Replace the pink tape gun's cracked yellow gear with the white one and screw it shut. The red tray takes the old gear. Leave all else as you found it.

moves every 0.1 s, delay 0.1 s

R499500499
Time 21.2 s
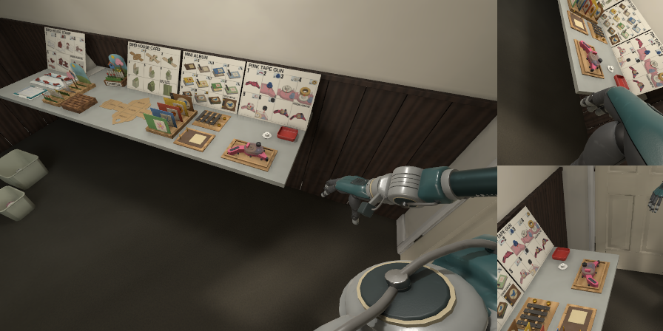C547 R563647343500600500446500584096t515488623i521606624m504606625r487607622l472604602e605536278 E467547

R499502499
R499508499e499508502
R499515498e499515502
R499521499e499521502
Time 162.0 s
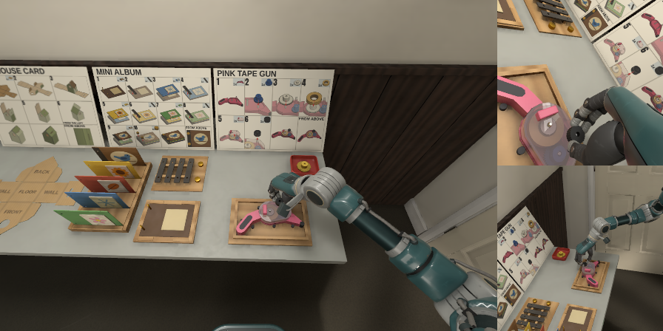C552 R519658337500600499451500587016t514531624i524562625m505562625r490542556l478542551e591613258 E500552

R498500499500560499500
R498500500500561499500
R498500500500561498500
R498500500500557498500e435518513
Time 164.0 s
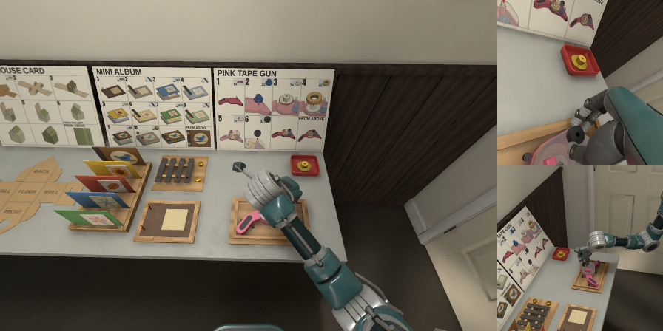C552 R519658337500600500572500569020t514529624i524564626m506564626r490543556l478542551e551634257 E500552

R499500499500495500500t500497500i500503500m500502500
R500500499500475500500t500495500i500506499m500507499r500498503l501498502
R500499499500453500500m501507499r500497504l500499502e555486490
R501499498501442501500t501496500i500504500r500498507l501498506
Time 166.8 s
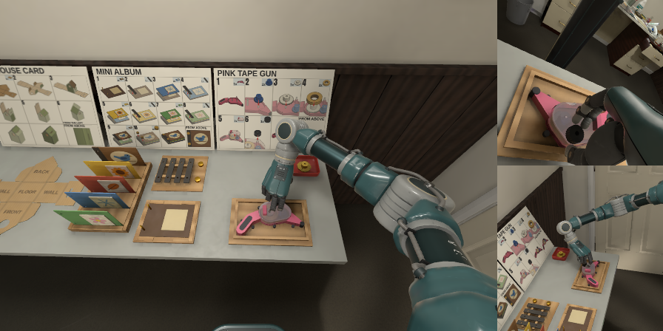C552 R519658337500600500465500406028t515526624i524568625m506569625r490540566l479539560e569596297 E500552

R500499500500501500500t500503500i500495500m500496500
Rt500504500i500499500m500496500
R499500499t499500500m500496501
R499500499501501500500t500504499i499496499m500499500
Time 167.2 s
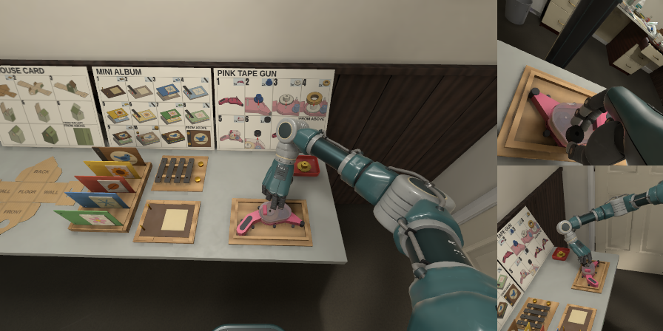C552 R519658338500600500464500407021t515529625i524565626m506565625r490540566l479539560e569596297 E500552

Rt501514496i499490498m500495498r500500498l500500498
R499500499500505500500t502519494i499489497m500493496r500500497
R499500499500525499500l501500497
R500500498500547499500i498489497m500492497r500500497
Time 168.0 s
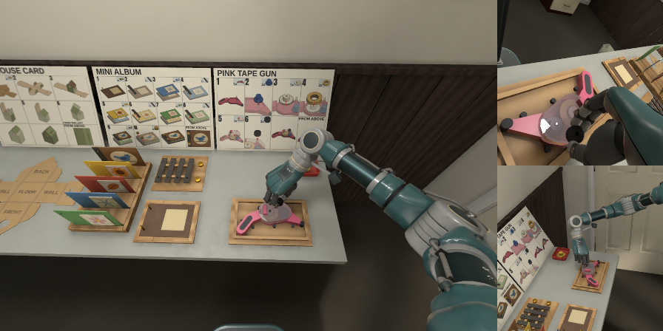C552 R519658337501600500408501462018t514531624i524563626m506563625r491540561l480540555e585600283 E500552

R499500498500556500500i497486495r499500497l500500498e525505463
R497499498501553500500m500490496l500501498e510520460
R497499498501551500500r500501498l500501498e497530461
R497500498501550500500
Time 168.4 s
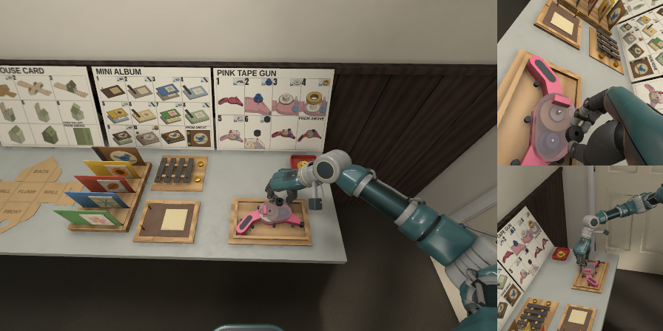C552 R519658337501600499409501542017t514531624i524563625m506562624r490540558l479540553e594604268 E500552

R498500498501550499500e483530475
R497500498500553499500t506525490r499501499l500501499
R497500499500558499500
R496500500500560499500
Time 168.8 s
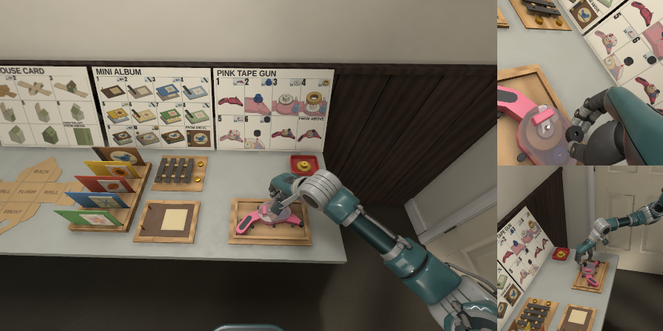C552 R519658337500600499463501593017t513531624i524563625m506562624r490541557l479541551e587617256 E500552

R496500500500561499500r500502499
R497500500500561499500
R497500500500555498500
R497500500500533498500
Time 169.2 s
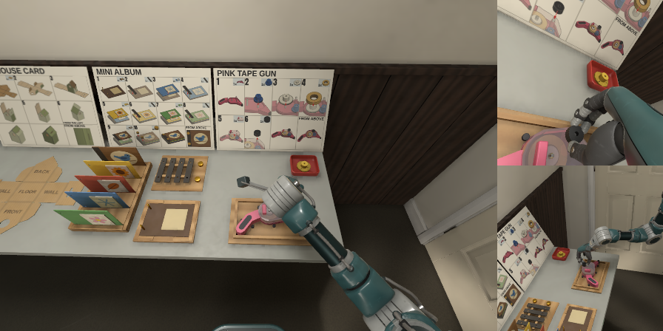C552 R519658338498600500549501587017t514531624i524563625m506562624r490543556l478541551e561632255 E500552

R497500500500512499500
Rt508525491
hold
R499499499500500500500
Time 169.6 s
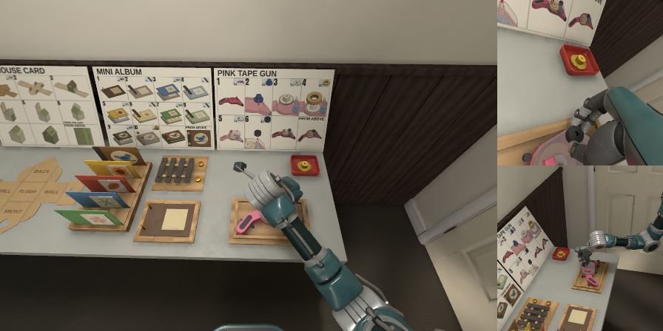C552 R519658338499600501573500569017t514531624i524563625m506562624r490543556l478541551e551634257 E500552

hold
hold
R498500500
R499499499
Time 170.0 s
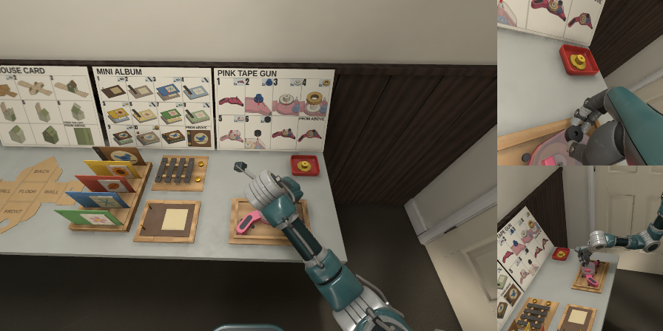C552 R519658337499600501573500569017t515531624i524563625m506562624r490543556l478541551e551634257 E500552

R499499499
hold
hold
R497500500t504523492m500493497
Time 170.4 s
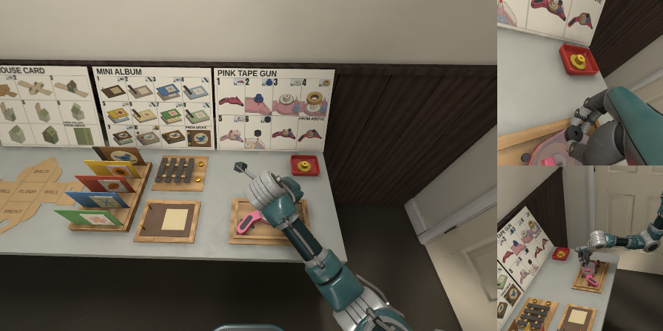C552 R519658337499600501573500569017t516531624i524564626m506561624r490543556l478541551e551634256 E500552

R496500501499499499500t502511497i499494498m500497499
Rt500499500i500501500m500501500
R497500500500499500500
Rt500498500i500502500m500501500
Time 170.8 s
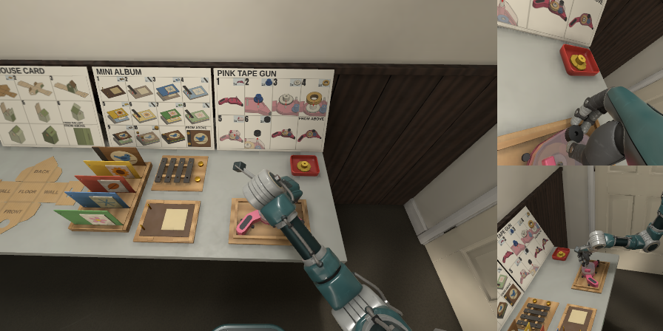C552 R519658338500600500572500569020t516529624i524565626m506563624r490543556l478541551e551634257 E500552

R498500499500495500500t501498500i500502500m500502500
R498500499500474500500t501497500i500504500m500503500
R499500499500452500500t500494500i500506500m500508500r500498504l500500503e555487490
R501500497500442500500m501508500l500499503
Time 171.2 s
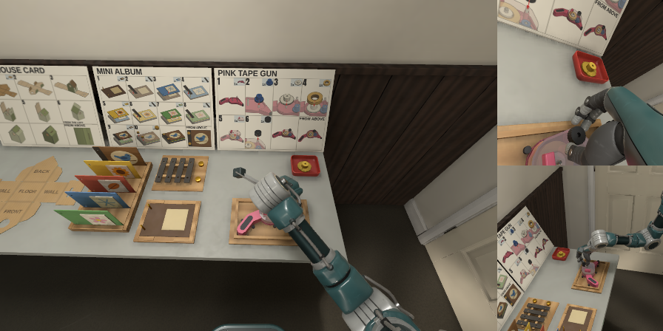C552 R519658337500600500552500585026t516526624i524568626m505567625r490543556l478541551e556633256 E500552

R501499497500440501500m501506500r500498507l501498506
R499499498500439501500m501501500r500500504l500499504
R500499499500440501500m500498500r500500503l500500503
R501499500500445502500r500500502l500500502
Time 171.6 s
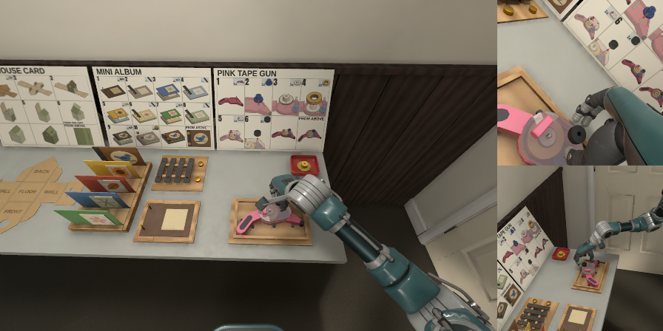C552 R518659337501600499466501594036t516522624i524572626m507573625r490541562l478540557e582622255 E500552

R501498500500449502500r500500502
R500498500501451502500r500500502e519462531
R500499500500452501500i499499500r500500502l501500501e510465535
R502499501500452501500
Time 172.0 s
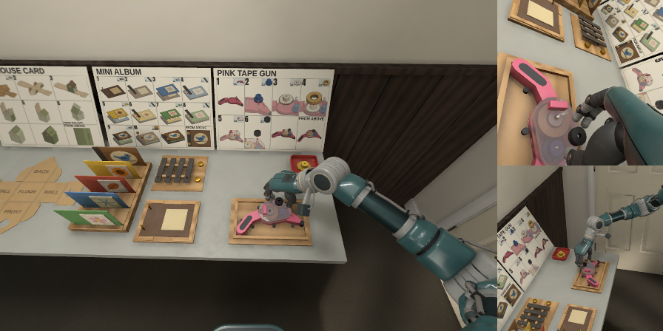C552 R519659337501600500411501545035t516522624i524572626m506571625r490541565l478540558e594606265 E500552

R500499501500448501500r500499501
R499499500500444501500l500499501
R499499500500441500500
R499499500500440500500
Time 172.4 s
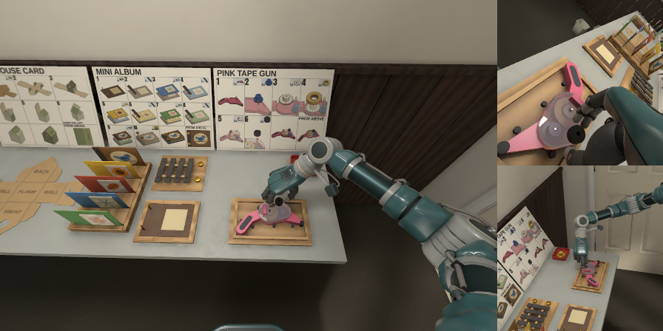C552 R519659337500600500405501469034t516522624i523571626m506571625r490540566l479539559e588601279 E500552

R498499500499439500500
R498498500499441499500e459486536
R499498499500461499500
R500498499500485499500
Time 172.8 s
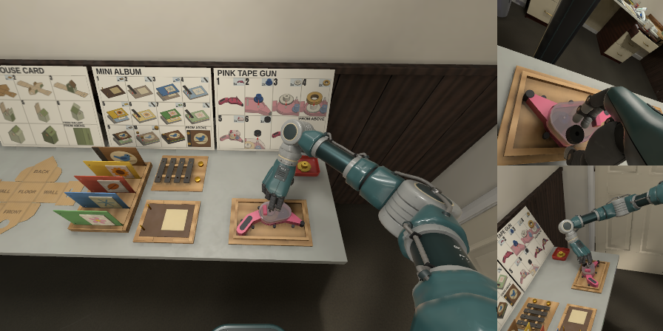C552 R519658337500600500460500408034t516522624i523571626m506571625r490540566l479539560e572597295 E500552

hold
hold
hold
hold
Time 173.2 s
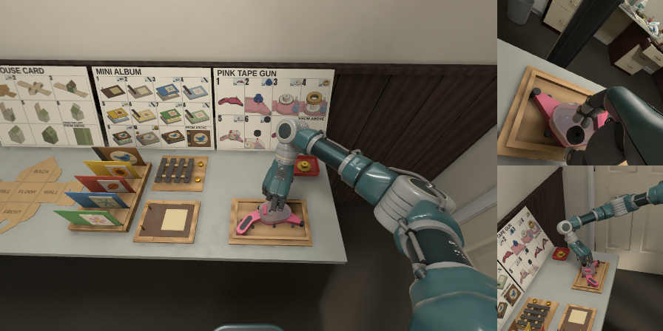C552 R519658337500600500465500406034t516522624i523571626m506571625r490540566l479539560e570596297 E500552

Rt499505500i500494500m500496501
hold
R499500500i500494500m500496500
R499500500500501500500t500504500i500494500m500494500
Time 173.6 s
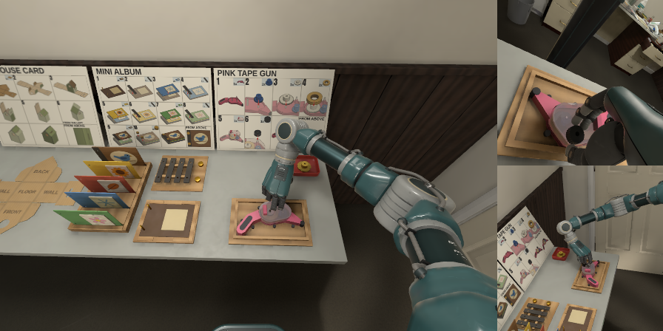C552 R519658337500600500465500406026t515526624i523566626m506568626r490540566l479539560e569596297 E500552

Rt500504500i500499500m500494500
R500499499500501500500t500504500
R500499500t500504500i500500499m500501499
Rt501508498i500492498m500494497r500500499l500501499
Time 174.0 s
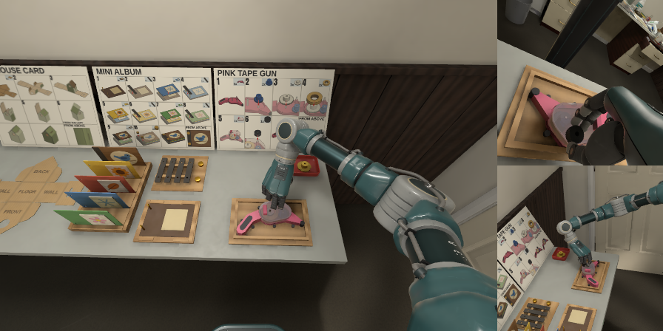C552 R519658338500600500464500407021t515529624i523565626m506565626r490540566l479539560e569596297 E500552

R499500500500501500500t502514496i499488497m500490496r500500497l501500497
R499499499500505500500t502515495i498487497m500488496
R500499499500525500500t501518494i498487496m499488495r500500497l501500497
R500500499500547499500t502520493i498487496m499488495r500500497l501500497
